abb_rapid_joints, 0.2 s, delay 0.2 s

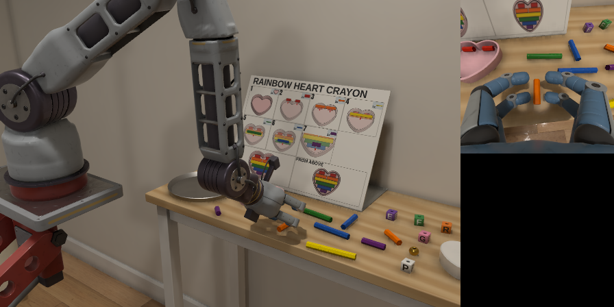R joints 70 50 128 -66 -51 92, 610 -401 38, 79 -8 -61, -9 -100 1, 22, tips 18 -19 131, 18 19 131, -18 19 131, -18 -19 131. Torso joints 426. Base. Camera -235 -923 535, 73 59 -33, 62 -78 -3
MoveAbsJ [70.1,50.2,127.5,-66.2,-51.1,92.1], vmax, fine, tool0;
g_MoveTo 22.1;
Set_thumb [18.4,-18.7,130.9];
Set_index [18.4,19.4,130.9];
Set_middle [-18.4,19.1,130.6];
Set_ring [-18.4,-18.7,131.0];
Set_torso [426.5];
Set_base [0.0,0.0,0.0];

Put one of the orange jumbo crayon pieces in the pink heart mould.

MoveAbsJ [70.0,52.4,126.8,-65.0,-51.8,90.2], vmax, fine, tool0;
g_MoveTo 22.3;
Set_index [18.4,19.5,130.9];
Set_middle [-18.4,19.1,130.5];
Set_ring [-18.4,-18.7,131.1];
Set_base [0.0,-0.2,0.0];
